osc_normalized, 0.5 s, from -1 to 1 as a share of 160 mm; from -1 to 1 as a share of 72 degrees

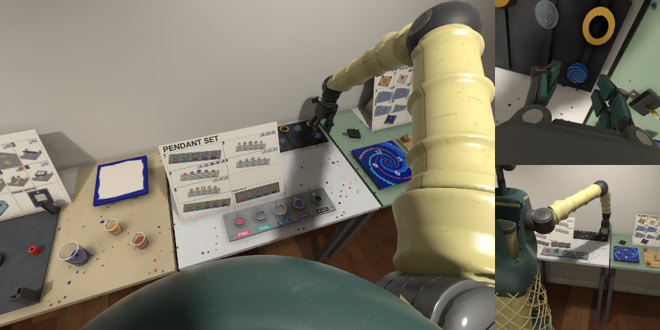R 824 -587 881, -2 0 -100, 2 -100 0, 66. Base. Head -16 51. Camera 124 -23 1637, 60 -17 -78, -28 -96 0

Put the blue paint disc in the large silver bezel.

[0.002, -0.003, -0.005, 0.000, 0.000, 0.000, -0.17, 0.000, 0.000, 0.000, 0.000, 0.000]
